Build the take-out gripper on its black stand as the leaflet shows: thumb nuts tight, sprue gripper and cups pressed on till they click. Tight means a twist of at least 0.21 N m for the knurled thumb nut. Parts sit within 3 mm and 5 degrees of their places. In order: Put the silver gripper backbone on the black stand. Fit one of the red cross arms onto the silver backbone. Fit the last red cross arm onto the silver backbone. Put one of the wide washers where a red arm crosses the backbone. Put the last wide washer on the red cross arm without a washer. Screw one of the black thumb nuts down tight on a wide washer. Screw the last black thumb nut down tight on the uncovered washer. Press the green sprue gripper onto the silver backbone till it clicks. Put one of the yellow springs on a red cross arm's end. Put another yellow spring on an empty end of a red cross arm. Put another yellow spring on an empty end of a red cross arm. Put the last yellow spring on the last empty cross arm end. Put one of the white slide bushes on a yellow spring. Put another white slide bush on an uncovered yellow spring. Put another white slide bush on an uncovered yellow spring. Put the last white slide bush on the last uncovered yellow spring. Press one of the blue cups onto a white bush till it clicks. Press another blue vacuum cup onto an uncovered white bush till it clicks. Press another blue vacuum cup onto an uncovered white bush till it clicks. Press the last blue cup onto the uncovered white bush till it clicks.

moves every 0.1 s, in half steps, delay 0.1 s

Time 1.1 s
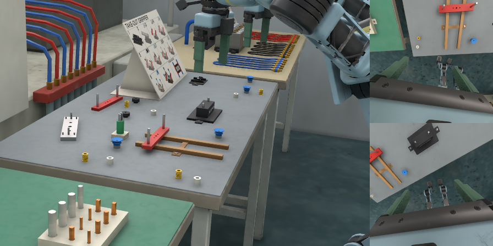C519 R561586679500600500553500585110e624546720 L522585583500600500552500585110e558536515

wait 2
L499500497
L498500492500498500500
L497500486
L495500482502496501500e509502487
L496500478502494501500e513500484
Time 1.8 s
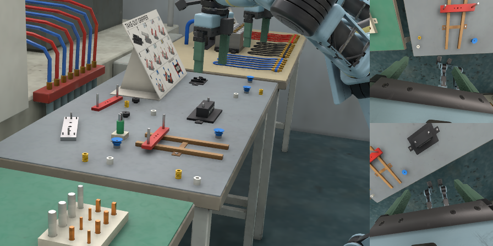C519 R561586679500600500553500585110e624546720 L522585581500600500551500586110e559537513

L494500472502494501500e515504481
L494502469502494501500e514510478
L493502467502492501500e516512477
L494504462502492501500e518512473
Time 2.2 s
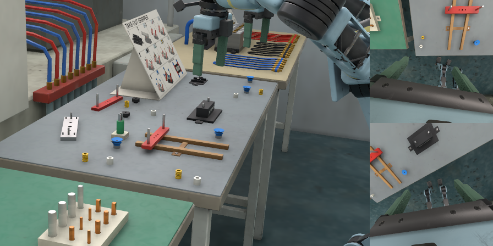C519 R561587679500600500553500585110e624546720 L521585576499600502548499588110e562538510

L495508461504492501500e517518471
L497510462504492501500e518520469
L498512460504492498500e517524471
L499516461504494498500e517528471
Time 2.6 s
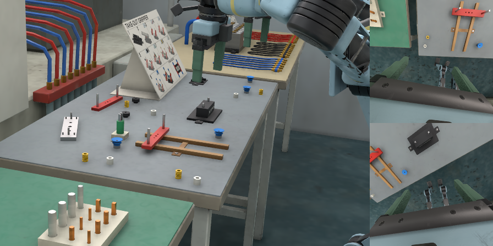C519 R561586678500600500553500585110e624546720 L520587566498600505541496591110e566543501

L500520464507494497500e517532471
L501522467507494497500e514534471
L501526469507496497500e513536473
L504530476508498496500e511540476
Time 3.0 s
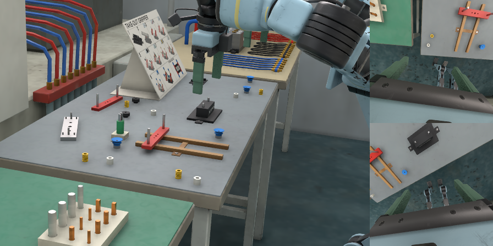C519 R561586679500600500553500585110e624546720 L520590560500600509537491592110e569549497

L505532482508498496500
L505534489508500496500
L505534496508504496500e500546486
L507536504509506494500e494548491
